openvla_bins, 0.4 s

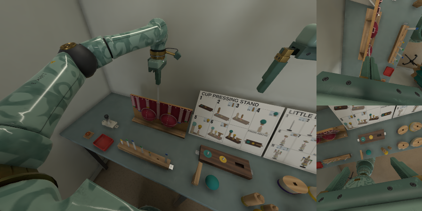R 310 -31 240, 0 74 67, 93 25 -28, 110. L 0 -122 545, 1 74 67, -37 63 -69, 1. Base. Head 22 42. Camera 637, 0 -74 -67

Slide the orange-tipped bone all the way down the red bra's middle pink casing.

128 128 128 128 128 128 255 129 180 175 128 128 128 0 128 128 128 128 128
